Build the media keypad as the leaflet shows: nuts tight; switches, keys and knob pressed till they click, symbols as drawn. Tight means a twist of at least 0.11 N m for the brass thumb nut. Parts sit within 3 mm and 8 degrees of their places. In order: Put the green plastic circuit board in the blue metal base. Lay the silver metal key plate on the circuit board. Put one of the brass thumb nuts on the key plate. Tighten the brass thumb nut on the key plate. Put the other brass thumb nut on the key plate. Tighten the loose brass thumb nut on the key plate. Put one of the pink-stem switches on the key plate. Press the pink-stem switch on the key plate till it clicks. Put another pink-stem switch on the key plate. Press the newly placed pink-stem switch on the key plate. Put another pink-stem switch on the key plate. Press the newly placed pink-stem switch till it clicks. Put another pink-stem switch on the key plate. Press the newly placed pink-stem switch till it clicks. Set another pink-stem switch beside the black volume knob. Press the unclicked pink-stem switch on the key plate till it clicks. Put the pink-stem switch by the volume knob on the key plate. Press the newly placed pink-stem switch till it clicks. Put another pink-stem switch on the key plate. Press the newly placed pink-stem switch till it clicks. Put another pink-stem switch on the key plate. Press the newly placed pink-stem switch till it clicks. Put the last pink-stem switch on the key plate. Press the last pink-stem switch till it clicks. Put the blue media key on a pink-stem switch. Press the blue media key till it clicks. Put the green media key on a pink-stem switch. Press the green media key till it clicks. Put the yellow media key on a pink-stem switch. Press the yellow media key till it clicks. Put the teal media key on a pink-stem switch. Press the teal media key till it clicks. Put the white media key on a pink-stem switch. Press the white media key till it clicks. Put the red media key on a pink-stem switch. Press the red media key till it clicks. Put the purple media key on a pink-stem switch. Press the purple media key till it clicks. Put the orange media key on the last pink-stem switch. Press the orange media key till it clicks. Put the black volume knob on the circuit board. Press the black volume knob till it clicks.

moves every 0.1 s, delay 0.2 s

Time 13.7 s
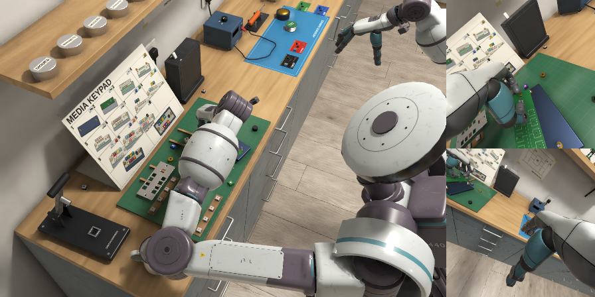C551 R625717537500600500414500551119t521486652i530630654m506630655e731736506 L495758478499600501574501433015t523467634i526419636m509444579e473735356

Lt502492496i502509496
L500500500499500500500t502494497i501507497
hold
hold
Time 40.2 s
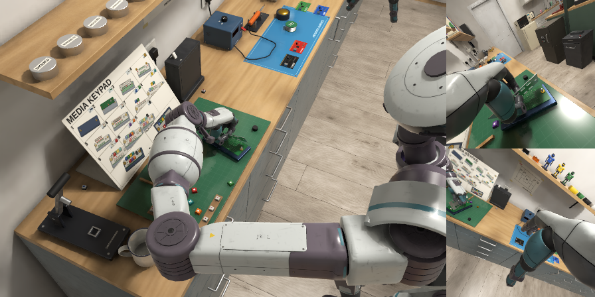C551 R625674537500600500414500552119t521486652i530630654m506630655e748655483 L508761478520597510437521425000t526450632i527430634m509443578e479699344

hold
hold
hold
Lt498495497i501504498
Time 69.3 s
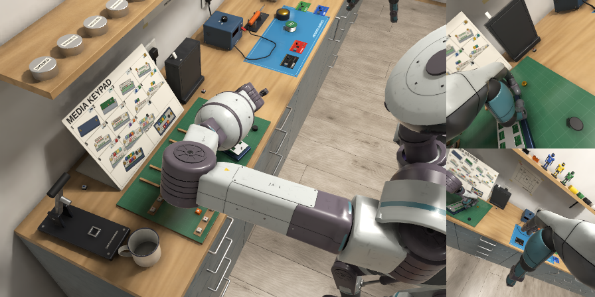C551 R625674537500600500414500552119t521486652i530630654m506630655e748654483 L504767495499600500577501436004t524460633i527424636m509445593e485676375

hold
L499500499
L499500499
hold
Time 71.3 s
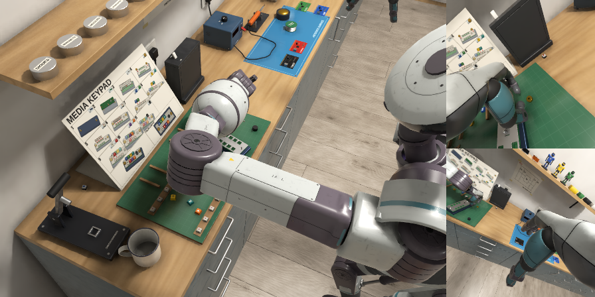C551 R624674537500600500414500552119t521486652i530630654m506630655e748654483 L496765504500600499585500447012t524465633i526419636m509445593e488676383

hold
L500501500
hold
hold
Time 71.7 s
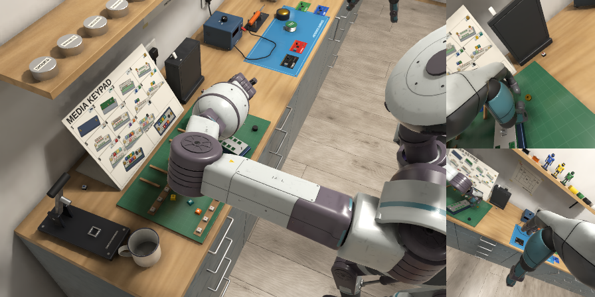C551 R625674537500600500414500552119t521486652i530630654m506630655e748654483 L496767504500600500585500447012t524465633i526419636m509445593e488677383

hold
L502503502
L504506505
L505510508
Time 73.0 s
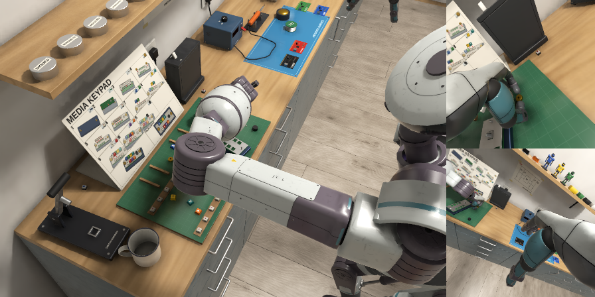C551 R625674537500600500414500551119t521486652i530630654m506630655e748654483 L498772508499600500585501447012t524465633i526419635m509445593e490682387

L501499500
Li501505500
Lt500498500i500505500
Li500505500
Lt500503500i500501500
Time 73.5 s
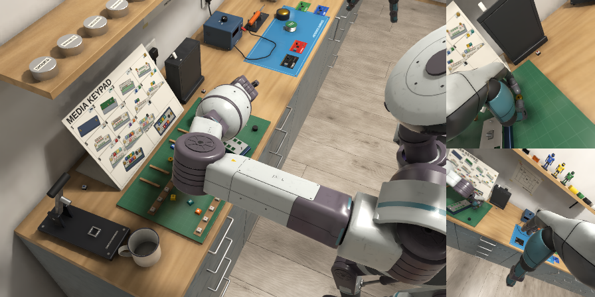C551 R625674537500600500414500552119t521486652i530630654m506630655e748654483 L498772508500600500585500447005t524460633i527423636m509445593e490682387

Lt500500499i500501499m500500499
L500499500t500498498i500502498m500501496
L500496500e500494500
L500490500t500496499i500504499m500500496e499491498
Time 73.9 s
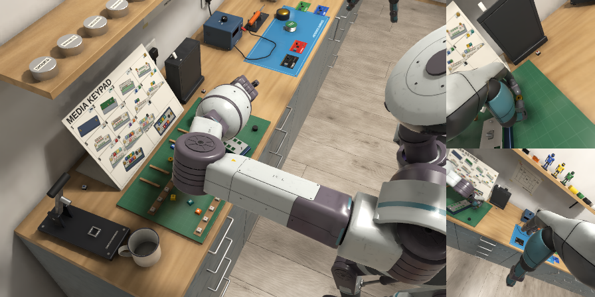C551 R625674537500600500414500552119t521486652i530630654m506630655e748654483 L498772508500600500585500447006t524461633i527426636m509445592e490682387

L500481500m500500496e499487498
L500473499m500500496e498484495
L503469495500498500500m500500496e498481494
L507471488500495500500i501504498m500500496e498483494
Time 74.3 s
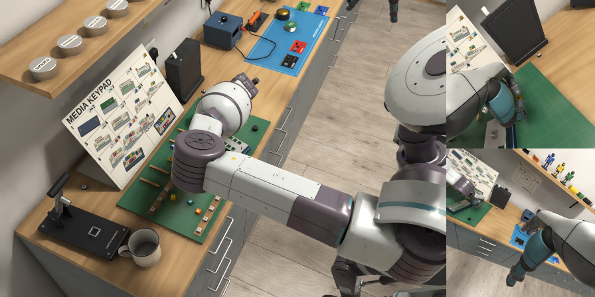C551 R625674537500600500414500551119t521486652i530630654m506630655e748655483 L498768508500600500585500447003t524460633i527427635m509446587e489679387

L514480475500490500500e496486489
L521492462500486500500m500499497e495490487
L525499456499484500500e496496490
L526501455499483500500e496497490
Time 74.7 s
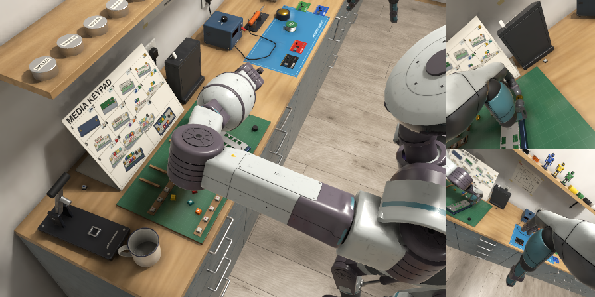C551 R625674537500600500414500552119t521486652i530630654m506630655e748655483 L501756502499600501588501453003t524460633i527427635m509446582e488671383

L526501455499483499500e497499492
L525501455498483499500e497502493
L524505458498484500500e499506498
L522509463498486500500e499508499
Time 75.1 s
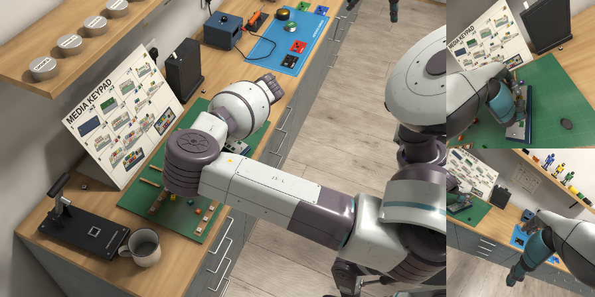C551 R625674537500600500414500552119t521486652i530630654m506630655e748654483 L512755483499600502597501476003t524460633i527427635m509445581e486670378

L514514477498491500500
L505515491
L501510498
hold
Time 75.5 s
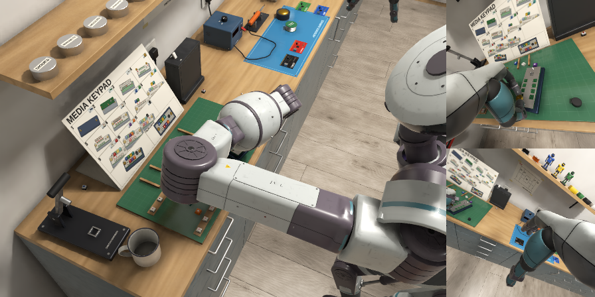C551 R625674537500600500414500552119t521486652i530630654m506630655e748654483 L521759468499600502600501495003t524460633i527427635m509445581e485673376

hold
hold
hold
hold
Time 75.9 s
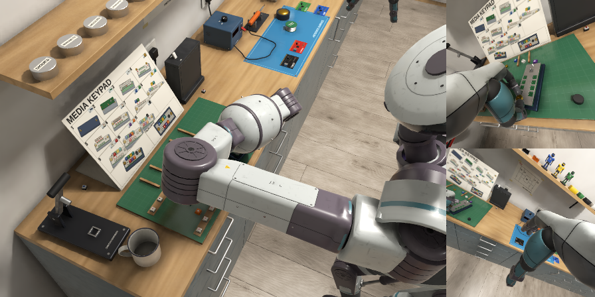C551 R625674537500600500414500552119t521486652i530630654m506630655e748654483 L521761467499600500600501496003t524460633i527427635m509445581e485675377

hold
L500503500
L500506500500502500500
L500507500
L500506499
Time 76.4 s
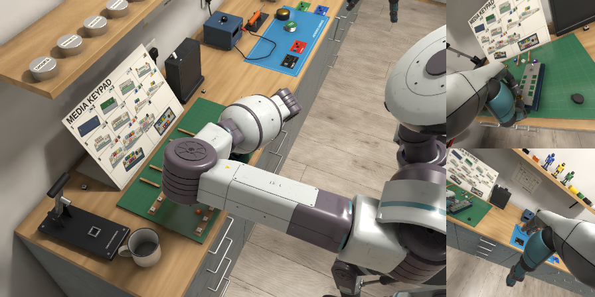C551 R625674537500600500414500552119t521486652i530630654m506630655e748654483 L521762467499600500600501496003t524460633i527427635m509445581e485675377

hold
L500501500
hold
hold
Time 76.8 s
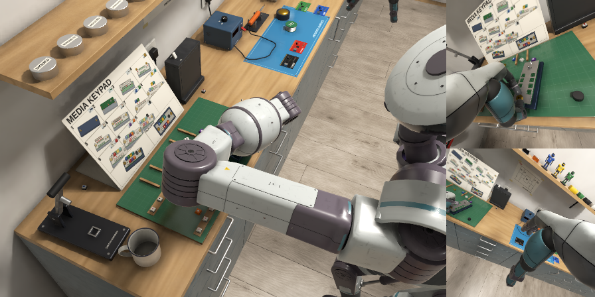C551 R624674537500600500414500552119t521486652i530630654m506630655e748654483 L521764467499600500600501494003t524460633i527427635m509445581e485677376

L500500499500508500500t501496499e498493494
L500500499500518499500t502495498i501505498m500500499
L499500500500529499500e491487472
L499500500500537499500t501495498m500499498
L499500500501540499500e491485461
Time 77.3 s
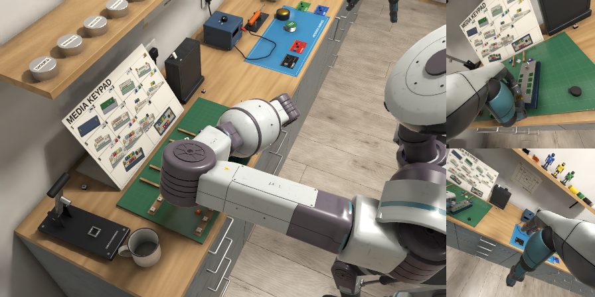C551 R625674537500600500414500551119t521486652i530630654m506630655e748655483 L521764467500600500598500482003t525459633i527427635m509445580e484674374

L499500501501541499500
L499500501501542499500e493487460
L499500501501542499500
L499500501501541499500e498483473
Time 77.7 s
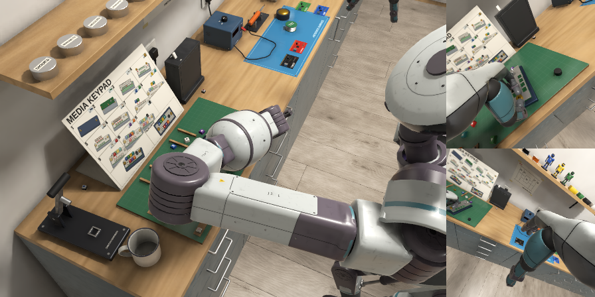C551 R625674537500600500414500552119t521486652i530630654m506630655e748654483 L521764468499600499573500432003t525459633i527427635m509444579e481668359

L500501501501540498500e502475485
L500500501501536498500
L500500501501532498500e510461509
L501501500500528498500
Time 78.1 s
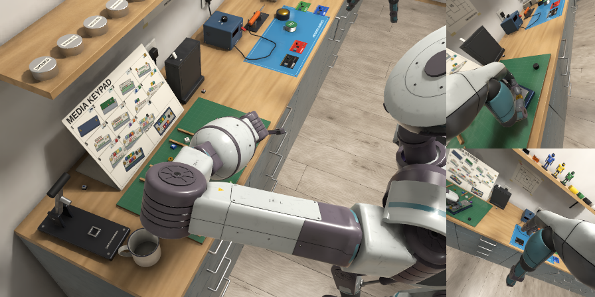C551 R625674536500600500414500551119t521486652i530630654m506630655e748655483 L521765468499600499520499402003t525459633i527427635m509444579e480660349

L500499501500521499500
L499500501500514500500e513474520
L499500501501512500500
L500500501500512499500
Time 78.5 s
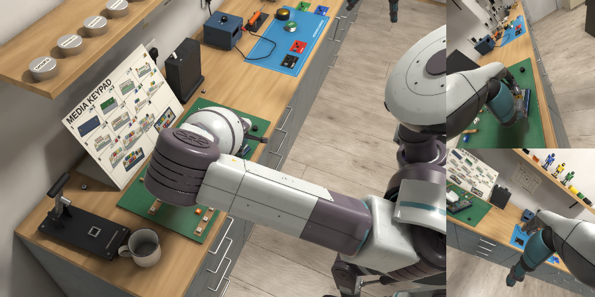C551 R625674537500600500414500552119t521486652i530630654m506630655e748654483 L521764468500600499480499402003t525459633i527427635m509444579e486641357

L500500500500512499500
L499500500500512499500
L500500501500516500500
L501500501500523500500e489553488
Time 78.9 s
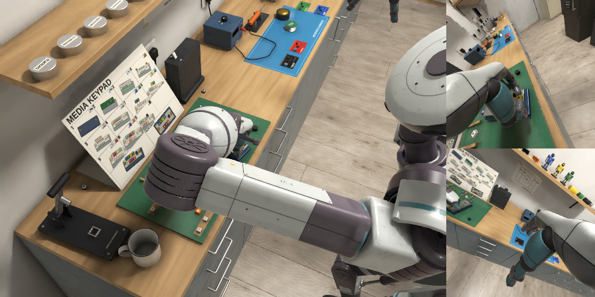C551 R625674537500600500414500552119t521486652i530630654m506630655e748655483 L521764469500600500463500407003t525459633i527427635m509444579e483648354

L501501500500528499500
L500501501499533499500e497546508
L501501501499538500500
L502501501500540500500e504529529
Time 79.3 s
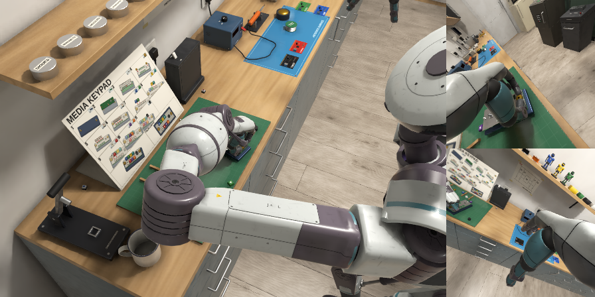C551 R625674537500600500414500552119t521486652i530630654m506630655e748655483 L521764469500600501435500424003t525459633i527427635m509444579e479669348

L502501501499541500500
L502500500499541500500e509513541
L502501500499541500500
L501501500499541501500e512502542
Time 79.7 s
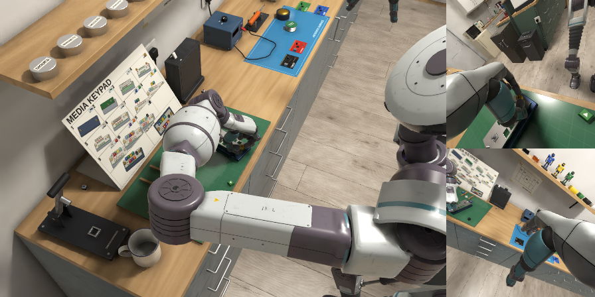C551 R625674537500600500414500552119t521486652i530630654m506630655e748654483 L521764469500600501404500472003t525459633i527427635m509444579e480682359

L501501500498541502500
L502500500498541502500e515496541
L502501499499541502500
L501500499499535502500e513491530
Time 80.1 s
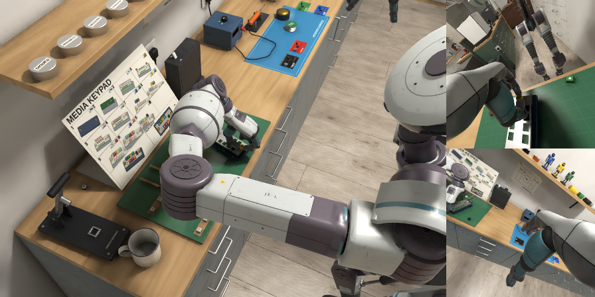C551 R624674537500600500414500552119t521486652i530630654m506630655e748655483 L522764469501600502405501532003t525459633i527427635m509444579e484685375

L501500499498526502500e512484526
L500500500498516502500
hold
hold
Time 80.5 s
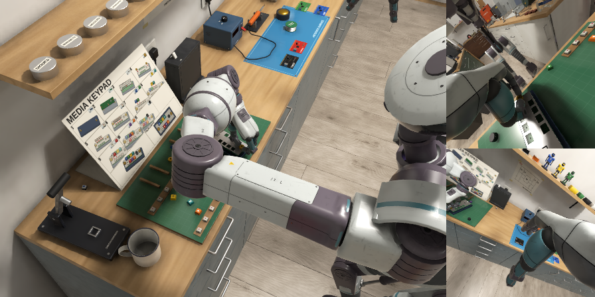C551 R624674537500600500414500552119t521486652i530630654m506630655e748654483 L523764469501600501433500574004t526460633i527428635m509444579e490682387

hold
L500500500500500501500t499495499
Lt500498499i500502499
Lt501500500i500499500
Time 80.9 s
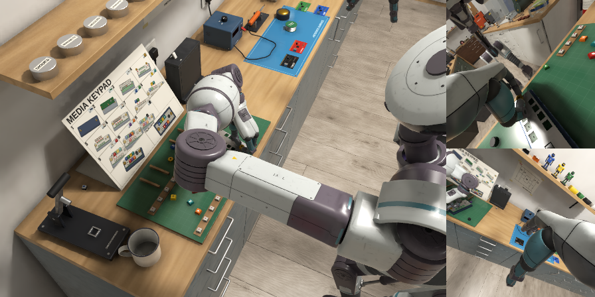C551 R624674537500600500414500551119t521486652i530630654m506630655e748654483 L522764469501600500437500578004t526460633i527427635m509444579e490681389

Lt500501500
Lt500501500i500499500
Lt500501500i500499500
Lt500502500i500498500
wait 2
Lt499500500i499498500m500501505e499504498
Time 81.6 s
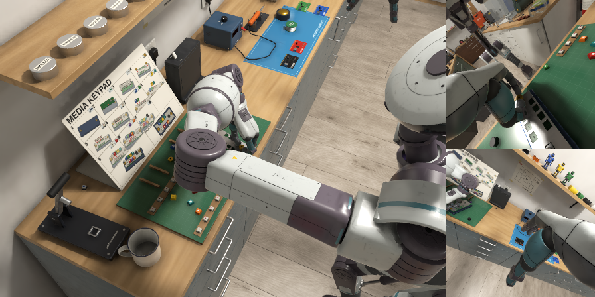C551 R625674537500600500414500552119t521486652i530630654m506630655e748654483 L522764469500600500437500578007t526462633i527425636m509444579e490681389

Lt499499500m500500507e499513498
L500501500m500500507e499519497
L500501500500499500500m500500507e499520496
L500501500500491500500t499499500m500501506e497516492
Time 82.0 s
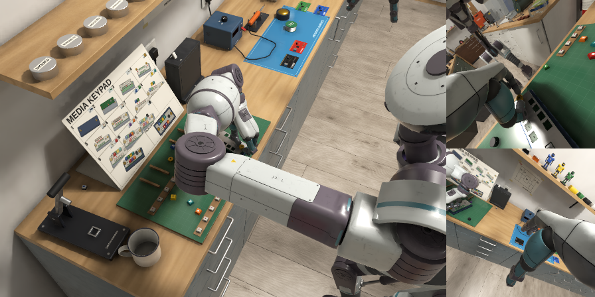C551 R625674537500600500414500552119t521486652i530630654m506630655e748654483 L522764469500600500437500578008t525462633i526423636m509444584e490683388

L500499501500480500500m500501506
L499499501500465500500
L499500500500453500500
L497501500501447500500
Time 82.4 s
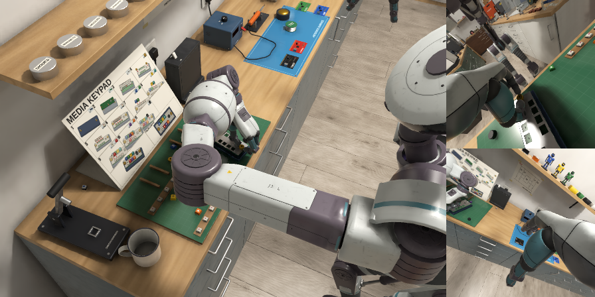C551 R625674537500600500414500552119t521486652i530630654m506630655e748654483 L523764469500600500422500563007t524461633i526422636m509445591e489690384

L497500499501446500500e483506445
L498499499501446499500t501499500e485498444
L499499500502446499500
L498499500502451499500e490486450
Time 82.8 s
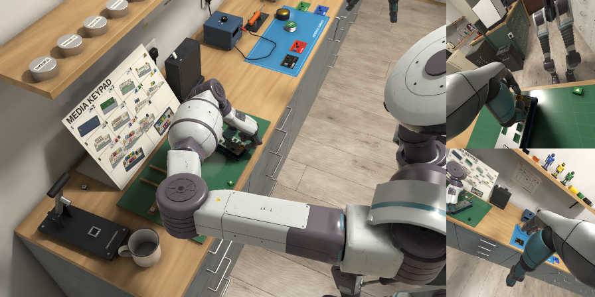C551 R624674537500600500414500551119t521486652i530630654m506630655e748655483 L521764469498600498400498490007t524461633i526422636m509445592e483694366

L499499499502458499500
L499499499502462500500
L500500499502466500500e497473478
L500500499502470500500
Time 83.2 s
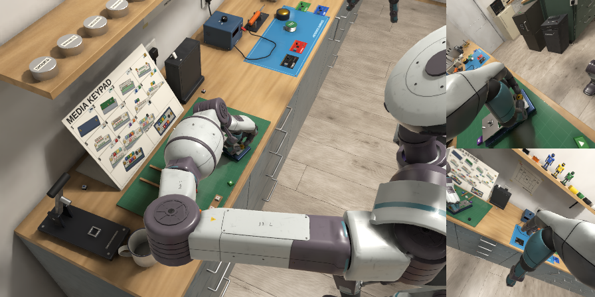C551 R625674537500600500414500552119t521486652i530630654m506630655e748655483 L521764469500600498430498429007t524461633i526422636m509445592e478688348

L500499499502472500500e500479491
L500500498501473500500e499500487
L501500498501472501500e499528484
L501501499501469501500e501550485
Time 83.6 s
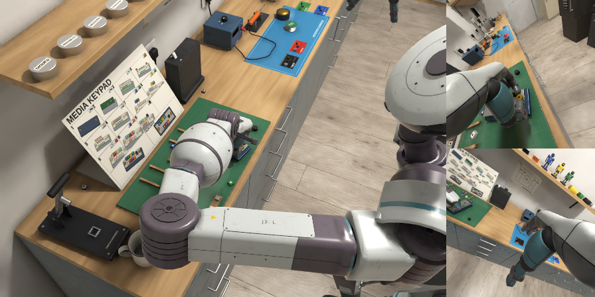C551 R625674537500600500414500552119t521486652i530630654m506630655e748655483 L520764469500600499468499405007t524461634i526422636m509445592e478677342

L499499499501468501500e504553491
L499500499500465501500
L500500499500460501500
L501499500500456502500
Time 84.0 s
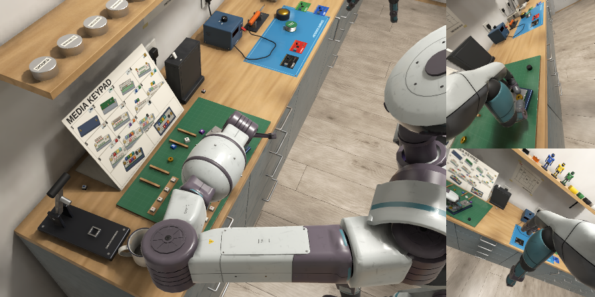C551 R624674537500600500414500552119t521486652i530630654m506630655e748655483 L520764468501600499513499401007t524461633i526422636m509445592e478694336

L502501499500452502500e507521538
L502501499500451502500
L502500499499458502500e510516544
L502499500498470502500
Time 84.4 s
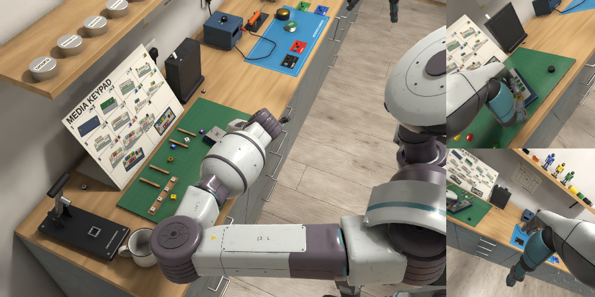C551 R625674537500600500414500552119t521486652i530630654m506630655e748655483 L520764467502600501572499431007t524461633i526422636m509445592e481705345

L501500500498484502500
L501500500499495502500
hold
L500500500
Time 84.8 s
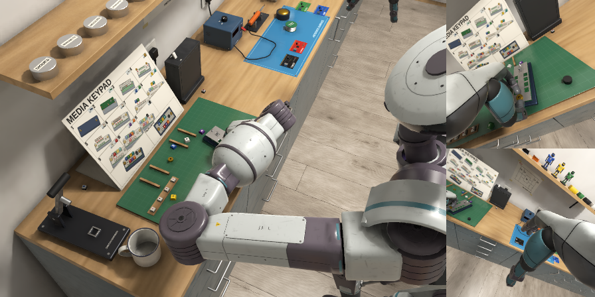C551 R625674537500600500414500552119t521486652i530630654m506630655e748655483 L521764467501600501592499462007t524461633i526422636m509445592e484711358

Lt499498500i500503500
Lt500495500i501505500
Lt500501500i501506500
Lt500500499i500501499
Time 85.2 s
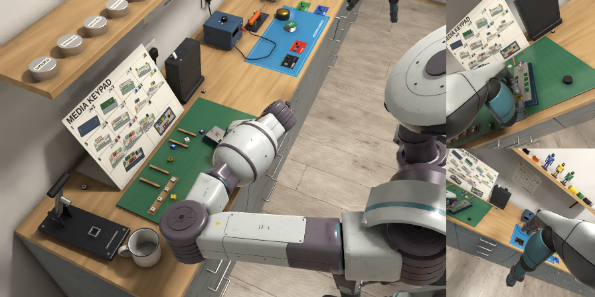C551 R625674537500600500414500552119t521486652i530630654m506630655e748655483 L521764467500600500592500462005t524460633i526424636m509445592e484711359

L500501500500503500500t500498498i500502498m500500499
L500501500500510500500t501494498i501504497m500501496
L500500500500518500500t501494498
L499500501500528499500i501505498m500500496e492485472
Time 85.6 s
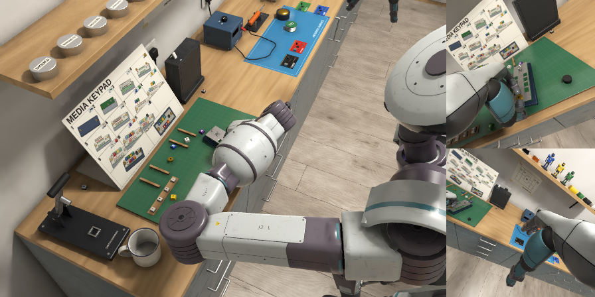C551 R625674537500600500414500552119t521486652i530630654m506630655e748655483 L521764467500600500591500458004t524460633i527425635m509445592e484711358

L499500501500536499500m500500496
L498499501501540499500m500500496e492482462
L499500501501541499500t500495498i501505498m500500496
L499500501501541499500m500500496
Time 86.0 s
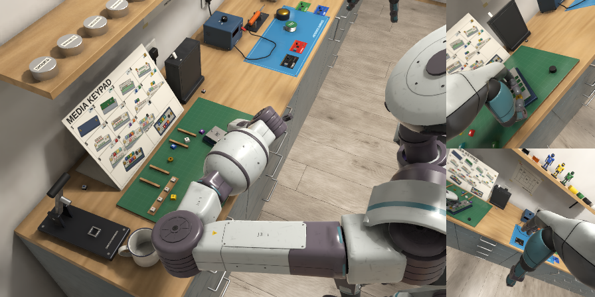C551 R625674537500600500414500552119t521486652i530630654m506630655e748655483 L521764468499600499564500423002t525459633i527426635m509446586e481705348

L499500501501540498500e496479479
L499500501501539498500m500500496
L500500501500538498500e496461500
L500500501500534498500e497449510
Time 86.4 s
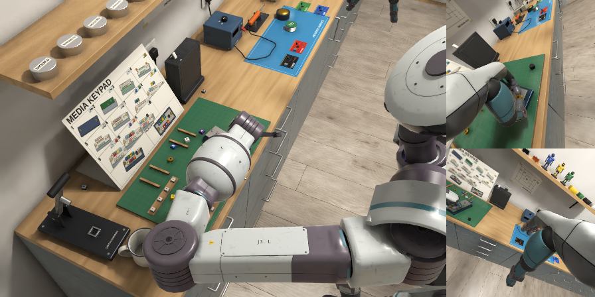C551 R625674537500600500414500552119t521486652i530630654m506630655e748655483 L521764468499600499509499400002t525459633i527426635m509446582e479697337

L499499502501529498500m500498498e499464511
L500499502501528498500
L500500501500529499500
L500500501499530499500
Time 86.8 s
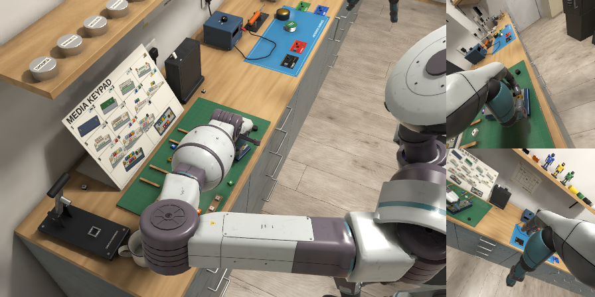C551 R625674537500600500414500552119t521486652i530630654m506630655e748654483 L521764469499600500461500408003t525459633i527426635m509445579e478680340

L501500502499533499500
L501500502499537499500e504521525
L502500501499540499500
L502500501499541499500
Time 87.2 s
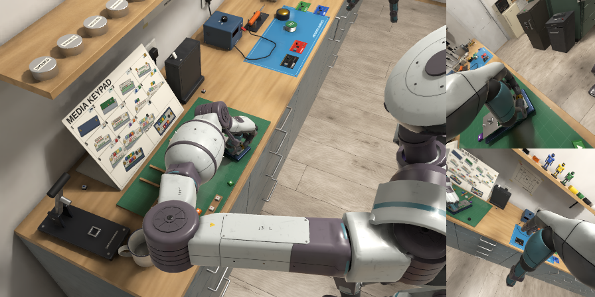C551 R625674537500600500414500552119t521486652i530630654m506630655e748655483 L521764469499600501424500436003t525458633i527426635m509444578e478689345

L502500501499541500500e509507542
L503500501498541500500
L503500500498541500500e512498546
L503500500498541500500
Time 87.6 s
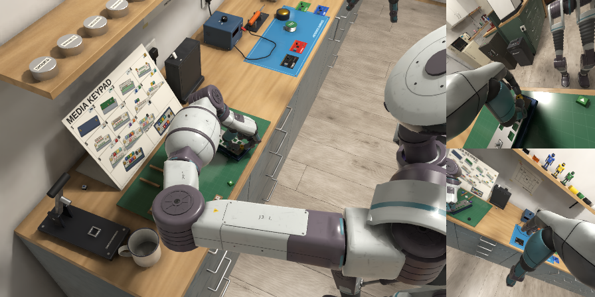C551 R624674537500600500414500552119t521486652i530630654m506630655e748654483 L521764469500600502400500490003t525458633i527426635m509444578e481695359

L502499500499541501500e513494541
L502500499499541501500
L502500499499537501500e512491533
L502500499498529501500
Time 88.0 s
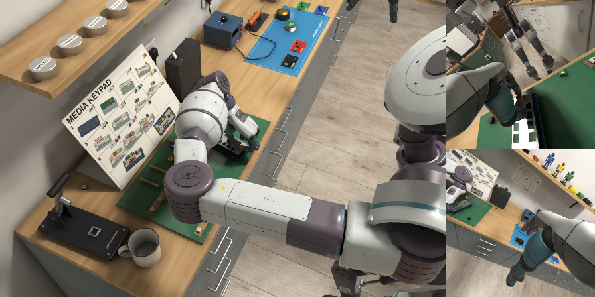C551 R624674537500600500414500552119t521486652i530630654m506630655e748654483 L522764469501600502413500549003t525459632i527426635m509444578e486695376

L502499499498519501500
L502500500499509501500
L501500500
hold
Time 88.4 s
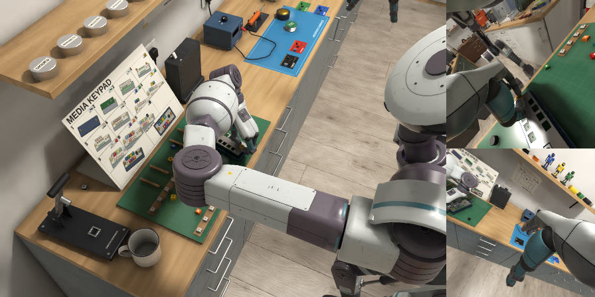C551 R625674537500600500414500552119t521486652i530630654m506630655e748655483 L522764469501600500436500577003t525459633i527427635m509444578e489692386

hold
Lt500497499i500502499
Lt500499500i500501500
Lt500501500i500499500
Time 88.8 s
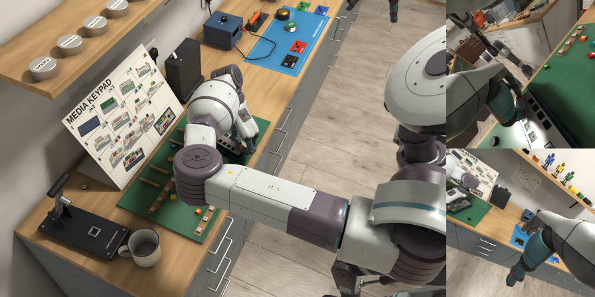C551 R625674537500600500414500552119t521486652i530630654m506630655e748655483 L522764469500600500437500578003t525459633i527427635m509444578e490692386

hold
Lt500501500i500499500
Lt500501500i500499500
Lt500501500i500498500
hold
L500500500500495500500t500501499
L500500500500485500500
L499501500500471500500e491503479
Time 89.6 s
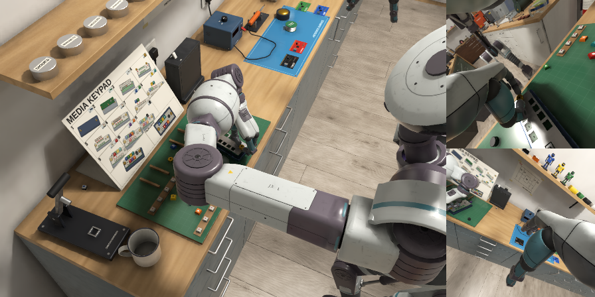C551 R625674537500600500414500552119t521486652i530630654m506630655e748655483 L522764469500600500437500578007t525461633i527424635m509444578e490692386

L498501500500458500500
L497499501501449500500t500499501e484506455
L498500500501446499500
L498499500501445499500e484500443
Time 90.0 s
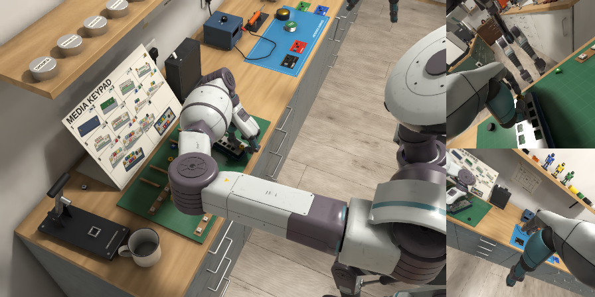C551 R625674537500600500414500552119t521486652i530630654m506630655e748655483 L522765469499600499412499547008t525462632i527423635m509444578e487694378

L498500499501445499500i500499500m500501506
L498498500502449500500t500499500e489489448
L499499499503456500500m500501505
L499498499503460499500m500501504e495480467
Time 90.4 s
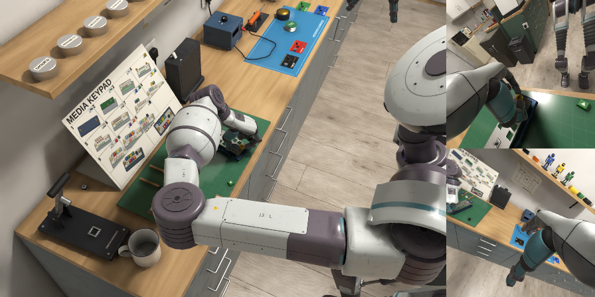C551 R624674537500600500414500551119t521486652i530630654m506630655e748655483 L521765469499600498405498469008t525462633i527423635m509444579e480694357

L499500499502464499500i499500500m500501504
L499499500502469500500e498472485
L500500499501472500500m500500502
L500499499501472500500e499487490
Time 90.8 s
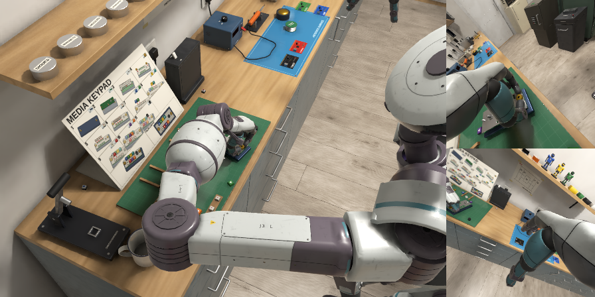C551 R625674537500600500414500552119t521486652i530630654m506630655e748654483 L521764469500600499440499420007t525461633i527423635m509446586e478685344

L500499499501472500500
L500499499501472501500
L500499499501472501500m500500502
L501500499501471501500m500500503
